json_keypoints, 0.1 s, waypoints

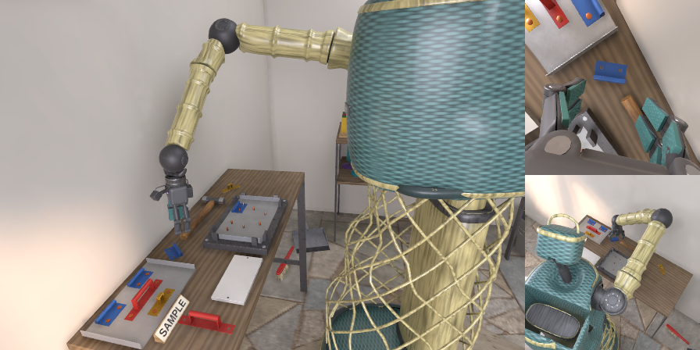R 750 25 97, 9 5 -99, 47 -88 0, 88. Base. Camera 383 908 664, 8 -91 -41, -100 -5 -8
{"arm": {"points": [738.9, 19.2, 216.8, 724.5, 72.4, 97.4, 775.6, -22.6, 97.6]}, "base": [0.0, 0.0, 0.000]}

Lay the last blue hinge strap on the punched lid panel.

{"arm": {"points": [761.9, 45.9, 186.2, 746.3, 99.3, 66.9, 802.9, 7.3, 67.2]}, "base": [-0.5, 0.0, 0.000]}
